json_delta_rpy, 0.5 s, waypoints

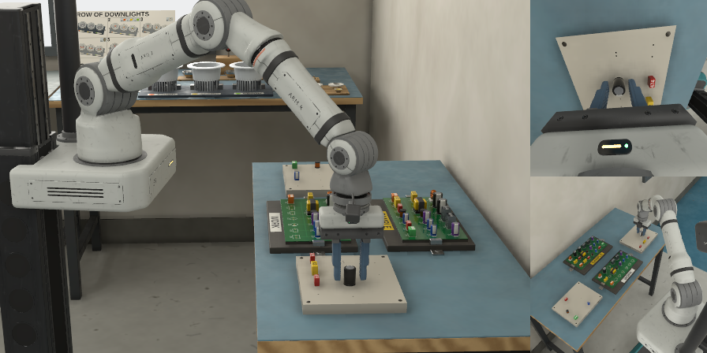R 621 -381 42, 0 0 -100, -99 -16 0, 35. Base. Camera 670 -1866 680, -13 95 -29, 99 13 -1

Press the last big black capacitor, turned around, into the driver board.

{"arm": {"position": {"x": 0.0, "y": 0.5, "z": -7.9}, "rotation": {"roll": 0.0, "pitch": -0.1, "yaw": 0.0}, "grip": 0.00}, "base": {"forward": -0.1, "left": 0.0, "turn_left": 0.0}}
